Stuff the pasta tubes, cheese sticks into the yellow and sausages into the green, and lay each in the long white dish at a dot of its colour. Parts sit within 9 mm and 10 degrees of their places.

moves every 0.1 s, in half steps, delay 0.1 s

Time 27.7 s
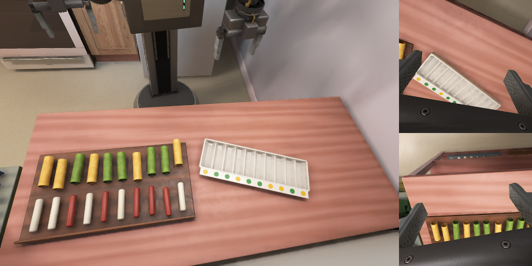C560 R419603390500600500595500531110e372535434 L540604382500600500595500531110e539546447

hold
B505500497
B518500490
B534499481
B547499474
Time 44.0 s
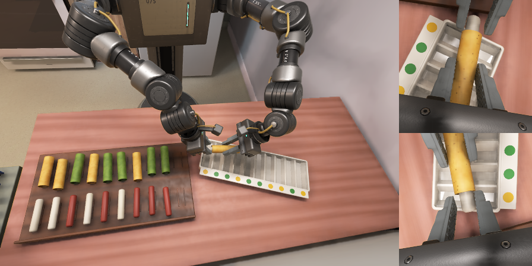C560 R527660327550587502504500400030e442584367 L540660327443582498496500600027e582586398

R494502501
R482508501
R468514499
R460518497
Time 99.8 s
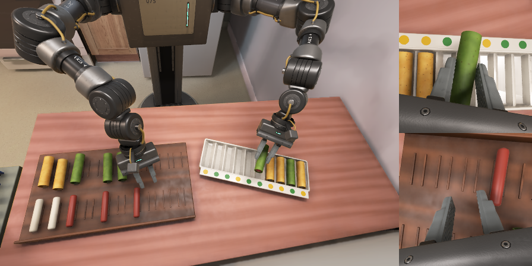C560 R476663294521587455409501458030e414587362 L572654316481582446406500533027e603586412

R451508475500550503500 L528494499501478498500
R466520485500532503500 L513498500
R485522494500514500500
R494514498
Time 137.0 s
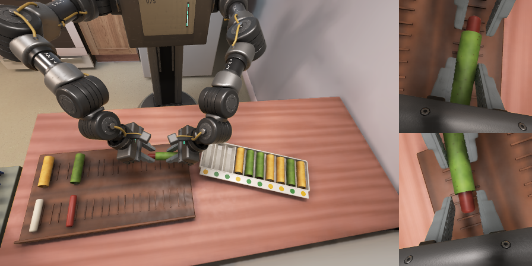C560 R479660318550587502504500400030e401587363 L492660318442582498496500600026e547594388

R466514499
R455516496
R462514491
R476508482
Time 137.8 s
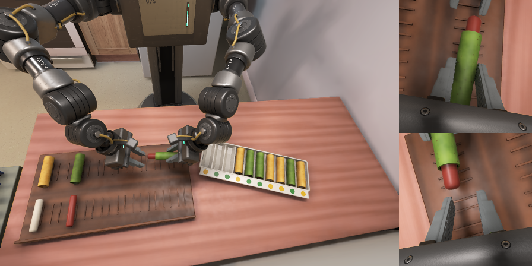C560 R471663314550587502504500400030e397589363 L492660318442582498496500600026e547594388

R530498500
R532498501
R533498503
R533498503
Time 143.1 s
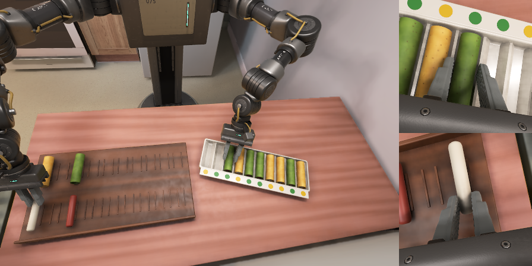C560 R394671280507587451401500486017e369599372 L548674323489582444402500520031e597597404

R500478613 L499438502e498456509
R501496631 L499442502
R503502635 L499458502
R504502628 L500480500
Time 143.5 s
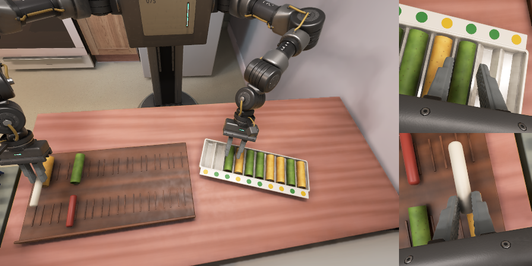C560 R394665298507586450401500486017e355596383 L548664323489582444402500520031e597591405

R505502616e448498556
R504500588e464498541
R503502560
R500502530
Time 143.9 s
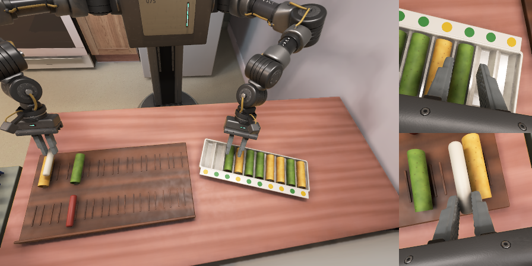C560 R395664320507586450401500486017e344596394 L548661323489582444402500520031e596589406

hold
hold
hold
hold
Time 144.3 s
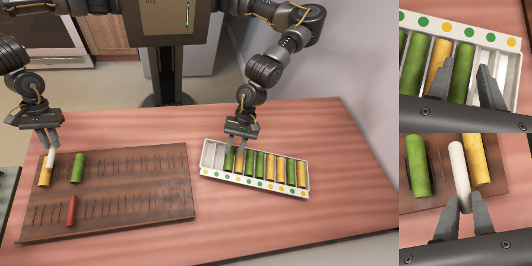C560 R395665324507587451401500486017e343597395 L548662323489582444402500520031e596589406

R496500512 L483496502500506500509
R486500525 L463494502500516500500
R470500553 L436490505499526502500
R457504573 L422488507500534500500
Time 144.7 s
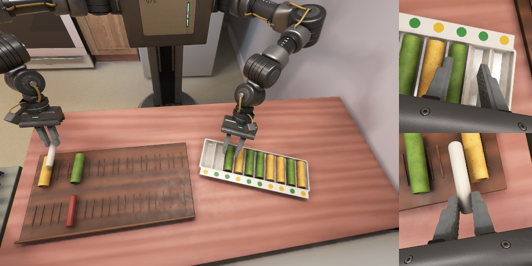C560 R394665327507587451401500486017e342597397 L544661323485582445403500526040e596589405

R459522574 L412488507500536500500
R468540556 L411488505500538500500
R483548530 L414488505500538500500
R494542508 L415490503500538500500
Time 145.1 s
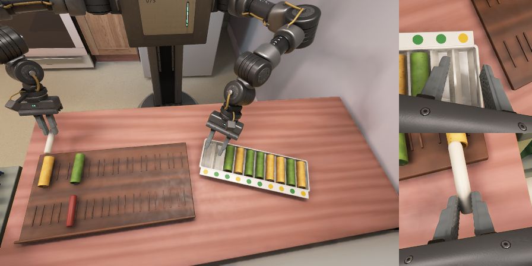C560 R386670339507586450401500486017e334602408 L528659324473582450412500548040e591589402

R503524492 L415488506500538500500
R503510482 L414488508499538502500
R506500469 L413486509499538502500e452488481
R507498458 L414488508500538500500e447490480
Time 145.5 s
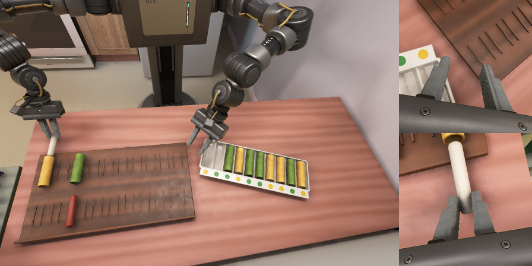C560 R386674337507587451401500486017e333604408 L512657325461582458427500568040e583588398

R509498449 L415488506500538500500e444492481
R507500448e524486465 L415488506500536500500e442496481
R507500448 L416488509500538500500
R506498452 L416486509500538500500
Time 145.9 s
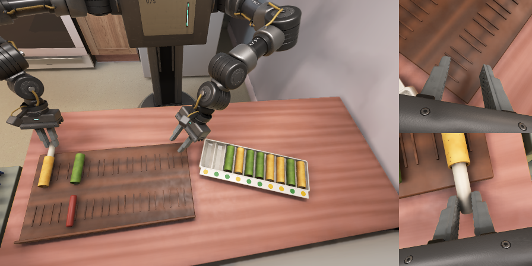C560 R388674328507587451401500486017e337603402 L495654326452582468445500584040e573586394

R506498462 L416488509500538500500
R504496471 L418488509500536500500
R502482484 L430490507500530500500
R502464494 L448492506499524502500
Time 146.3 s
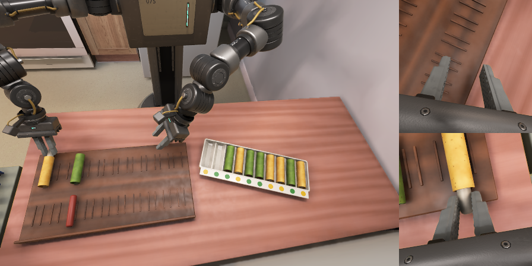C560 R389674321507587451401500486017e341601397 L480652328446582481467500595040e559585391

R514440501500492500500 L471494506
R532430501500480500500 L490496503
R557446501500460500500
R577474501500446500500
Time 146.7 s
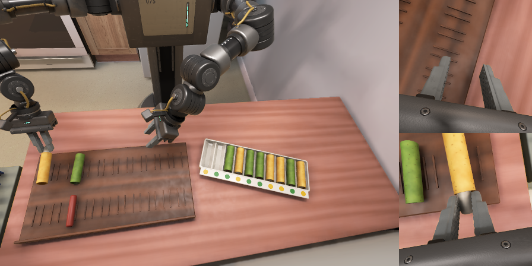C560 R392663321511587451402500478017e341598397 L474651328444582485475501597040e552585390

R590492500500436500500e520490477
R594496501500432500500e529488469
R596496502500432500500e534484465
R595496504500432500500 L502500501
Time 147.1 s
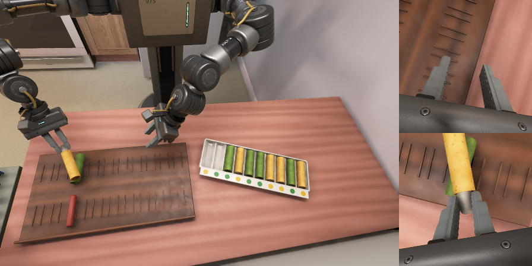C560 R409661321529587460420500440017e345595393 L474651328444582485475501597040e552585390

R592494504498432499500
R591496506498432499500
R591496506501434498500
R591496506501432498500
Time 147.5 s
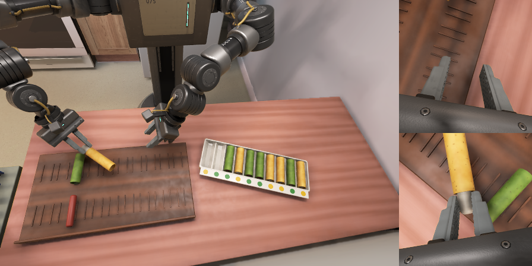C560 R426661322544587476453500412017e353593385 L474651328444582485475501597040e552585390

R591496506500432500500
R588496506498434499500
R585494507500436500500
R576496505500442500500
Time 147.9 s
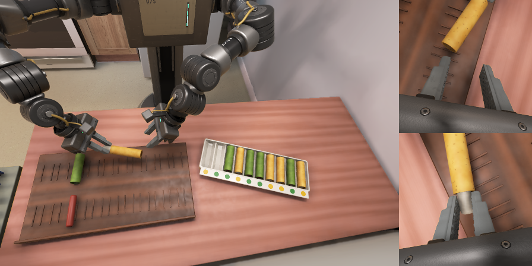C560 R443660323550587498496500400017e367591375 L474651328444582485475501597040e552585390

R559496505500454500500
R538498503498470499500
R516496502498484499500
R504498501
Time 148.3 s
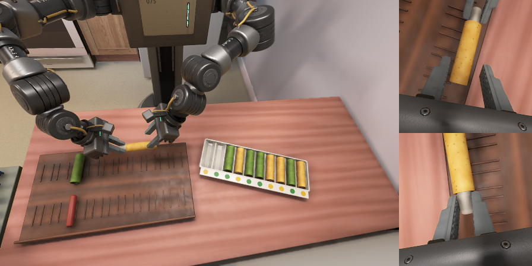C560 R454659323549587512523500403017e383588368 L475651328444582485475501597040e552585390

hold
hold
hold
hold
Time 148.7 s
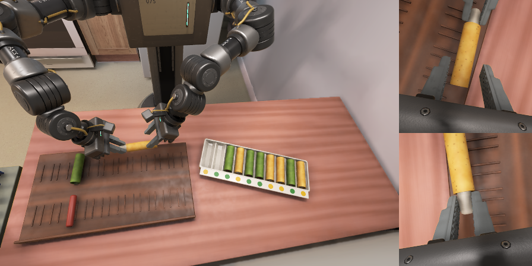C560 R454659323549587512525500403017e384588368 L474651328444582485475501597040e552585390

hold
R497502500
hold
hold
hold
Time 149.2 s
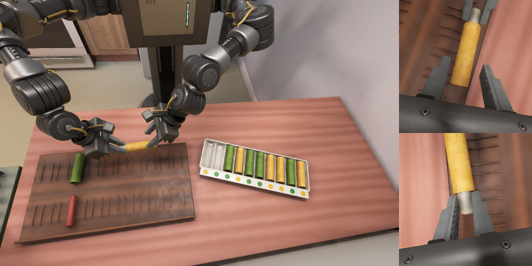C560 R454660323549587512524500403017e384588368 L474651328444582485475501597040e552585390

L493508500
R502498501502500501500 L485516496
L474530495503502500500
L466538492
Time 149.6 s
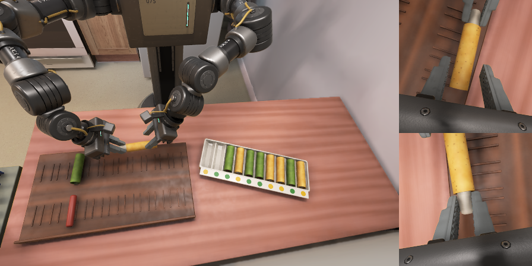C560 R454660323548587512524500403017e384588368 L473653328444582485475501597040e551586390

L468538493
L476528495
L490514497
L496506499497500500483
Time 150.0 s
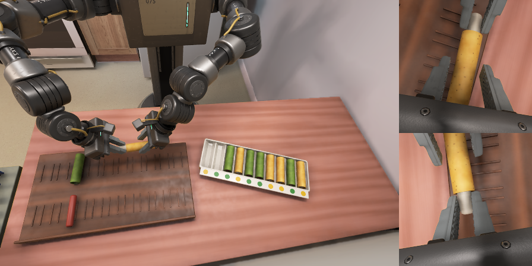C560 R454660323548587513524501403017e384587368 L467660327444582487476499597040e544591388

hold
hold
hold
hold
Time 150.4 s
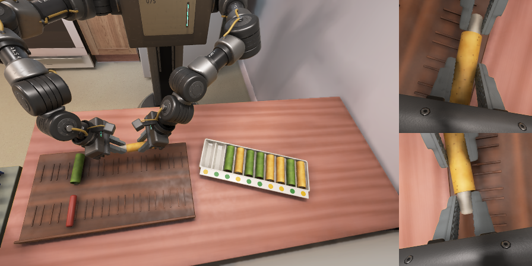C560 R454660323548587513524501403017e384587368 L467660327444582486476500597027e544592388

hold
R500500500500500500513
hold
hold
hold
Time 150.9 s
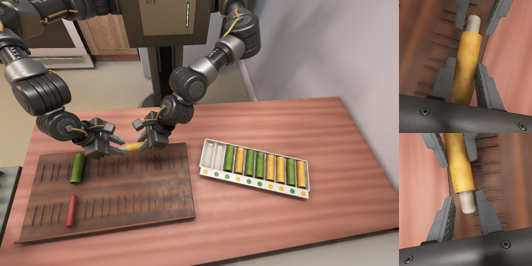C560 R454660323548587513524501403030e384588368 L467660327444582486476500597026e544592388

R499500502
R488504499
R474510495
R460516490
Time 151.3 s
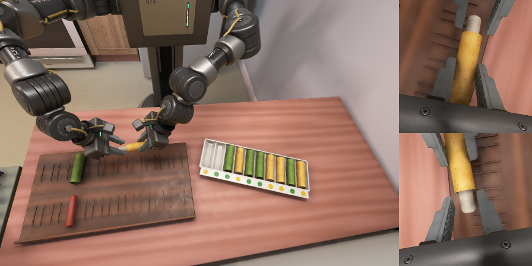C560 R453660323548587513525501403030e384588368 L467660327444582486476500597026e544592388

R458516486
R470512480
R488504476
R505500476
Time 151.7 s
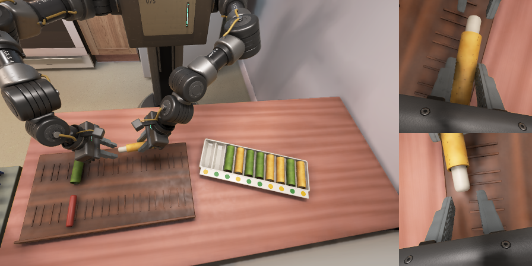C560 R446663321548587513524501403030e382589368 L467660327444582486476500597026e544592388

R514500481
R523500492
R529500502
R534498508
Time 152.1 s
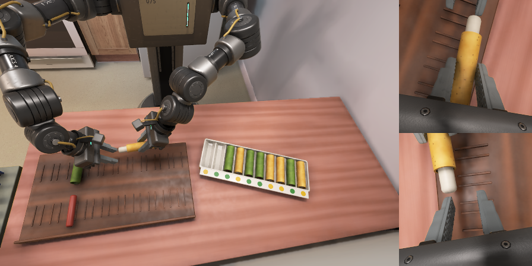C560 R448663317548587513525501403030e387589366 L467660326444582486476500597026e544592388

R534496508
R534496508
R530498507 L504500501
R508498503 L516500505500498500500
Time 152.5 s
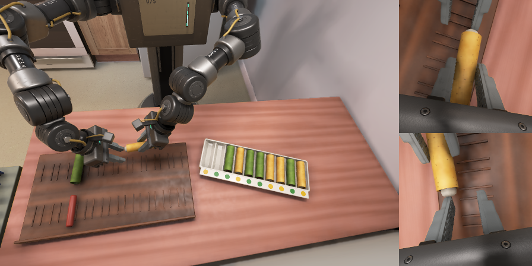C560 R454662318548587513524501403030e389589366 L467660327444582486476500597026e544592388

R479500494500504500500 L535498507500494500500
R461500478500522500500 L565494504500476500500
R458500466500540500500 L590488498500456500500
R460500457498556499500 L606486495500442500500
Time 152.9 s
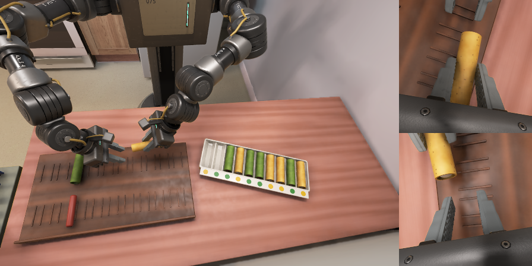C560 R453662317548587511520501402030e387590366 L473660327445582483470500596026e551591389

R459500454498562499500 L615484494500436500500
R458502453500564500500 L618484494502434501500
R456500452500564500500 L618484494500434500500
R456502452500564500500e470506513 L618486494500434500500
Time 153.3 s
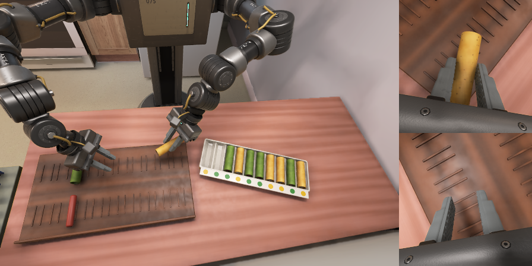C560 R445663309549587491482500402030e378593369 L494657326456582463435500576026e570589393

R455502451500566500500 L619486495501434498500
R453500452499566502500 L615484497500436500500e539472525
R453500452499566502500 L607486498500440500500e529472522
R454502455499564502500 L583490500500454500500e519482514
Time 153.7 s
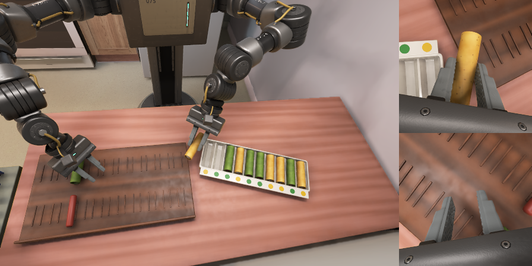C560 R436663299541587472443501418030e374595371 L516654325476582448409500542026e581585398

R452502454500564500500 L556492499501468498500
R454502455500564500500 L526498499501484498500
R453500457500564500500 L508500499
R454500458499562502500 L500500500
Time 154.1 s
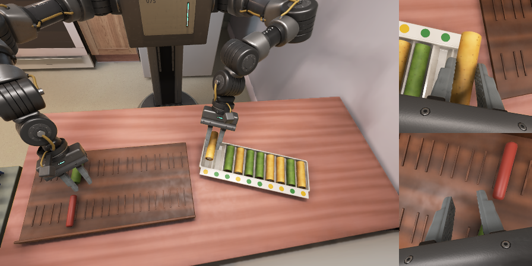C560 R427663291526587458415500448030e374596370 L528653325489582444402500520026e584583400

R458502463499556502500
R471512476499540502500
R481522486500522500500
R492520494500508500500
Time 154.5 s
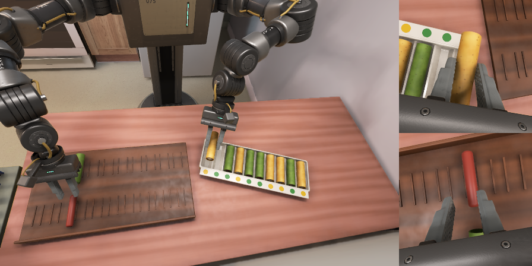C560 R420664284509587451402500482030e379596368 L528653325489582444402500519026e584583400

hold
hold
hold
hold
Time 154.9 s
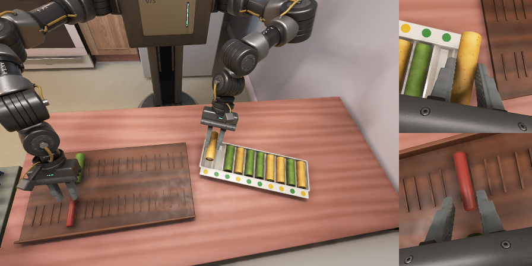C560 R418667283507587451401500486030e380598367 L528653325489582444402500520026e583583400

hold
R499508502 L502510501
R499514502 L504524505
R500522500 L507550508
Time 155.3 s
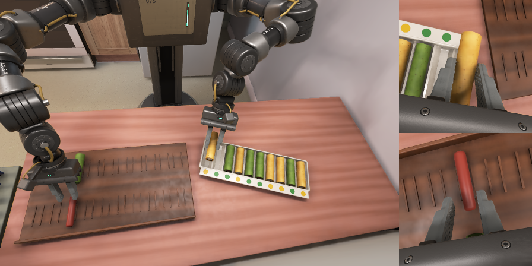C560 R418667283507587451401500485030e380598367 L528654325489582444402501520026e584583400

R501520498 L508570509
R501522498 L508578506
R498520499 L505574504
R497522500 L502556501
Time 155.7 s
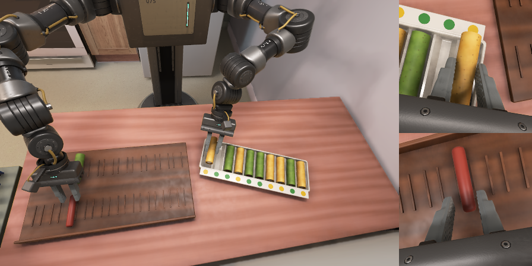C560 R419671283507587451401500485030e380600367 L529667326489582444402500520026e586590399

R497520500 L500540503
R499516502 L500520500
R500508500500500500484 L502512501500500500505
L500502500
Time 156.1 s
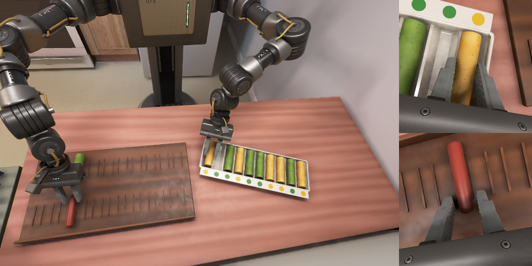C560 R418675283507587451401500485030e379602367 L530674326489582444402500520026e586596398

hold
hold
R500498503
R500486503
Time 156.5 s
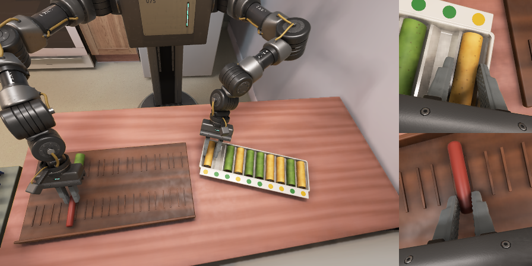C560 R418675283507587451401500485018e380603367 L530674326489582444402500519031e586597398

R499470504 L500498500
R501450518498502499500 L500490500
R501442541 L500476500
R504456581500502500500 L500452500
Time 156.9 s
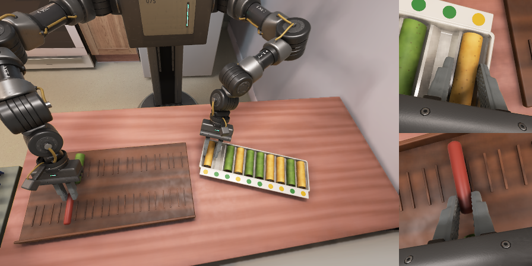C560 R418669285507587451401500486017e378600367 L530673326489582444402500520031e586596398

R503478612500504500500e438478536 L500438503
R504496631 L500444503
R504500631500504500500 L499458502
R503502625502504501500 L500480500
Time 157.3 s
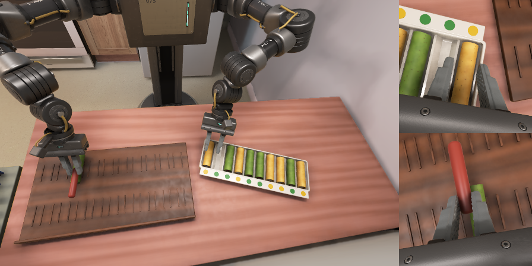C560 R419665305506586450401500488017e367596374 L530663327489582444402500520031e586590399

R504502614502504501500e472480524
R504502588e484472518
R503502560e494474511
R501500528503502500500
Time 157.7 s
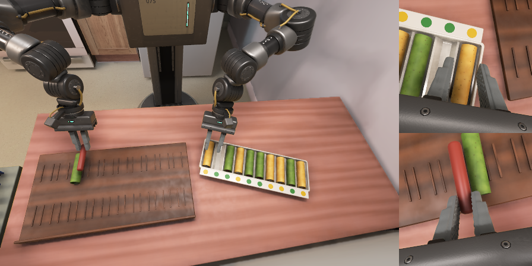C560 R420665325505586450400500490017e361593379 L530661326489582444402500520031e586589399

R500502510
hold
hold
hold
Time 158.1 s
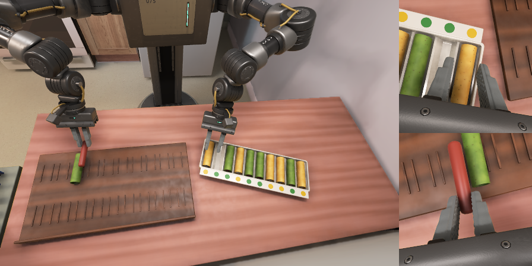C560 R420665327505587451400500491017e361591379 L530662326489582444402500520031e586589399

R496498512 L493498500499508502509
R488498526e488490513 L482494497499516502500
R473500552e470482530 L472492494500526500500e499494502
R463504572e458488539 L463488492500532500500
